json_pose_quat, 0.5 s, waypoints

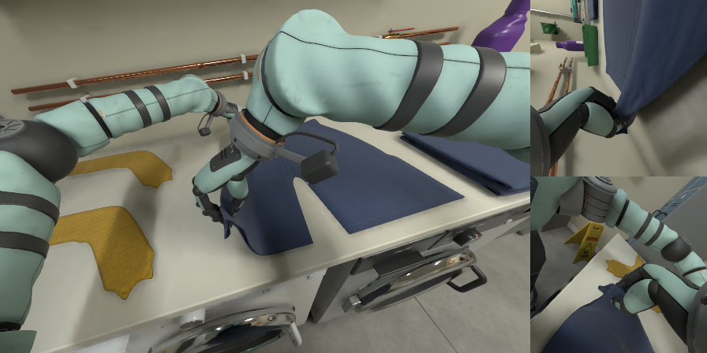R 388 135 116, -3 4 -100, -39 92 5, 0, tips 11 36 102, 18 47 105, 3 49 105. L 776 277 63, 55 33 -77, -48 87 3, 0, tips 11 -39 101, 18 -50 104, 3 -50 104. Base. Head 15 24. Camera 253 25 331, 70 23 -67, 24 -97 -8
{"right": {"position": [0.388, 0.135, 0.116], "rotation": [0.010, 0.197, -0.980, -0.024], "gripper": 0.000, "thumb": [0.011, 0.036, 0.102], "index": [0.018, 0.047, 0.105], "middle": [0.003, 0.049, 0.105]}, "left": {"position": [0.776, 0.277, 0.063], "rotation": [0.328, -0.231, 0.911, 0.097], "gripper": 0.000, "thumb": [0.011, -0.039, 0.101], "index": [0.018, -0.050, 0.104], "middle": [0.003, -0.050, 0.104]}, "base": [0.000, 0.000, 0.000], "head": [0.260, 0.419]}

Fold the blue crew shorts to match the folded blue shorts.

{"right": {"position": [0.403, 0.105, 0.149], "rotation": [0.014, 0.191, -0.981, -0.037], "thumb": [0.017, 0.065, 0.084], "index": [0.016, 0.025, 0.093], "middle": [0.004, 0.037, 0.099]}, "left": {"position": [0.780, 0.263, 0.078], "rotation": [0.342, -0.225, 0.905, 0.112], "thumb": [0.017, -0.066, 0.084], "index": [0.017, -0.028, 0.094], "middle": [0.004, -0.040, 0.099]}, "head": [0.260, 0.421]}
